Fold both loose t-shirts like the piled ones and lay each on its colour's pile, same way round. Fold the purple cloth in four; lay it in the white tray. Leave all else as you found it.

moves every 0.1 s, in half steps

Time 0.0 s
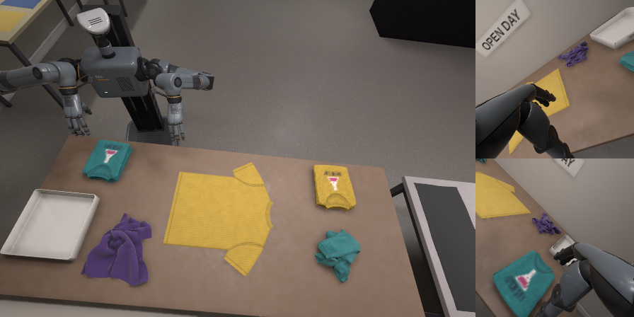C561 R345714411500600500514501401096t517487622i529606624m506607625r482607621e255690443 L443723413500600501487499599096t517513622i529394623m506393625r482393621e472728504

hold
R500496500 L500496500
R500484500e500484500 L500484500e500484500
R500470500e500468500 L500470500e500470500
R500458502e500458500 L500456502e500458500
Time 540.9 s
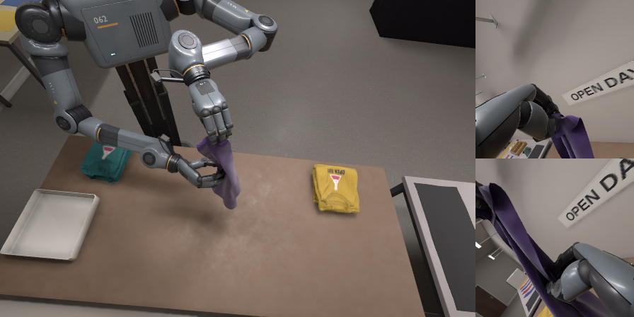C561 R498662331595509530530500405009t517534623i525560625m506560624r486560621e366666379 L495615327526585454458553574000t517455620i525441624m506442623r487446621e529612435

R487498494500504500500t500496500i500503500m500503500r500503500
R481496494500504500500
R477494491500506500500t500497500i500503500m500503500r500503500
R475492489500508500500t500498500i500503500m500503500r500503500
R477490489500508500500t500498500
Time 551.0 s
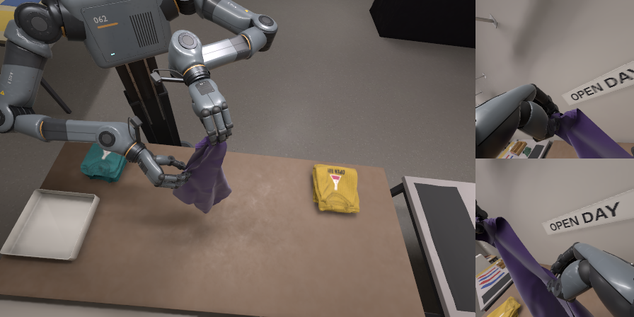C561 R472654323587546518520500402003t517538622i524557624m506557624r487553621e339644360 L495615327526585454458553574000t517455620i525442624m506442623r487446621e529612435

hold
hold
hold
hold
hold
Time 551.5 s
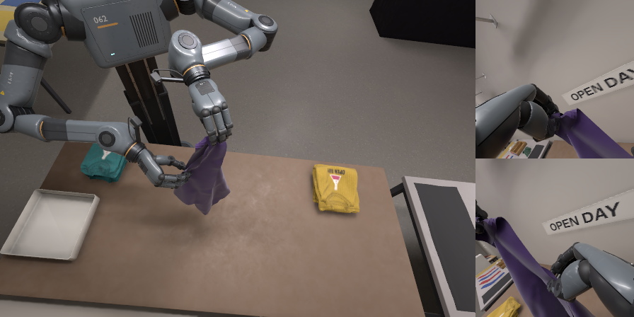C561 R472654323587546518520500402003t517538622i524557624m506557624r487553621e339644360 L495615327526585454458553574000t517455620i525442624m506442623r487446621e529612435

hold
hold
hold
hold
hold
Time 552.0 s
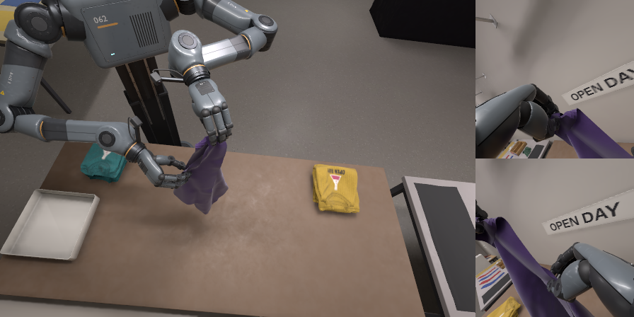C561 R472654323587546518520500402003t517538622i524557624m506557624r487553621e339644360 L495615327526585454458553574000t517455620i525442624m506442623r487446621e529612435

hold
hold
hold
hold
hold
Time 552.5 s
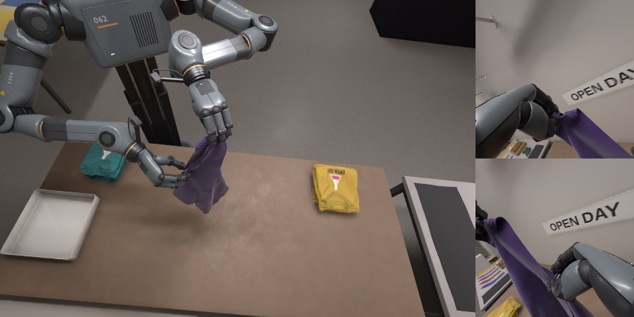C561 R472654323587546518520500402003t517538622i524557624m506557624r487553621e339644360 L495615327526585454458553574000t516455620i525442624m506442623r487446621e529612435

hold
hold
hold
hold
hold
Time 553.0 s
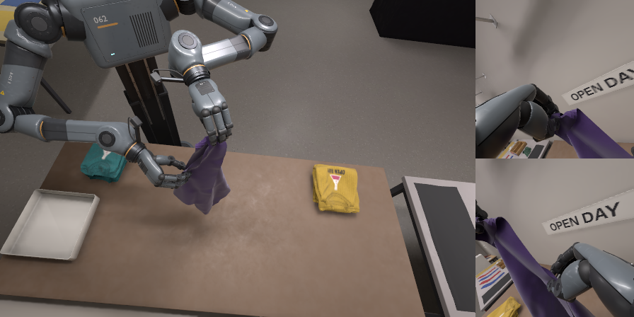C561 R472654323587546518520500402003t517538622i524557624m506557624r487553621e339644360 L495615327526585454458553574000t517455620i525442624m506442623r487446621e529612435

hold
hold
hold
hold
hold
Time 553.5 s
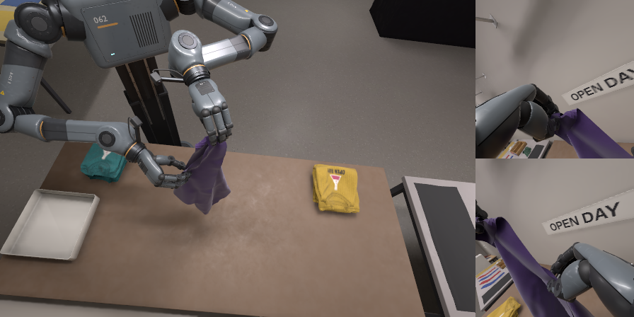C561 R472654323587546518520500402003t517538622i524557624m506557624r487553621e339644360 L495615327526585454458553574000t517455620i525442624m506442623r487446621e529612435

hold
R496506500
R494514499
R490522497
R489526495500498498500
